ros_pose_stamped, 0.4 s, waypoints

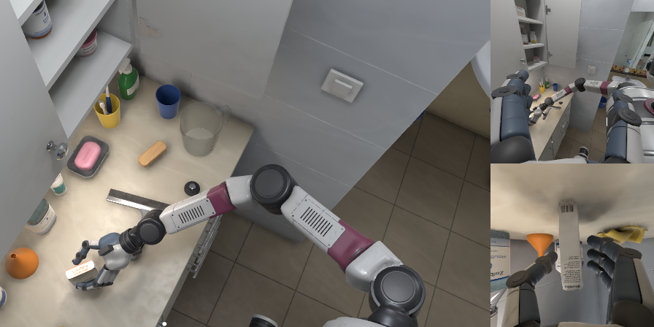R 698 -70 71, 53 66 -53, -78 63 0, 47, tips 0 -33 145, 23 32 147, 0 32 147, -23 32 147. L 277 138 650, 32 -95 -7, -95 -32 0, 126, tips 0 76 145, 23 -74 147, 0 -74 147, -23 -74 147. Camera 377 73 1423, 5 -41 -91, -91 -40 13
right_pose: {position: {x: 0.6981, y: -0.0702, z: 0.0714}, orientation: {x: -0.376, y: 0.791, z: 0.207, w: 0.437}}
right_gripper: {position: 0.0469}
right_thumb: {thumb_x: 0.0000, thumb_y: -0.0328, thumb_z: 0.1450}
right_index: {index_x: 0.0230, index_y: 0.0317, index_z: 0.1467}
right_middle: {middle_x: 0.0000, middle_y: 0.0318, middle_z: 0.1468}
right_ring: {ring_x: -0.0230, ring_y: 0.0318, ring_z: 0.1468}
left_pose: {position: {x: 0.2769, y: 0.1384, z: 0.6496}, orientation: {x: 0.594, y: -0.426, z: 0.553, w: 0.400}}
left_gripper: {position: 0.1261}
left_thumb: {thumb_x: 0.0000, thumb_y: 0.0757, thumb_z: 0.1449}
left_index: {index_x: 0.0230, index_y: -0.0741, index_z: 0.1465}
left_middle: {middle_x: 0.0000, middle_y: -0.0741, middle_z: 0.1465}
left_ring: {ring_x: -0.0230, ring_y: -0.0741, ring_z: 0.1465}

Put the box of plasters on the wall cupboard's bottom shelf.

right_pose: {position: {x: 0.6981, y: -0.0702, z: 0.0714}, orientation: {x: -0.377, y: 0.793, z: 0.203, w: 0.433}}
right_gripper: {position: 0.0196}
right_thumb: {thumb_x: 0.0000, thumb_y: -0.0187, thumb_z: 0.1450}
right_index: {index_x: 0.0230, index_y: 0.0172, index_z: 0.1467}
right_middle: {middle_x: 0.0000, middle_y: 0.0169, middle_z: 0.1469}
right_ring: {ring_x: -0.0230, ring_y: 0.0168, ring_z: 0.1468}
left_pose: {position: {x: 0.2772, y: 0.1384, z: 0.6496}, orientation: {x: 0.594, y: -0.426, z: 0.553, w: 0.399}}
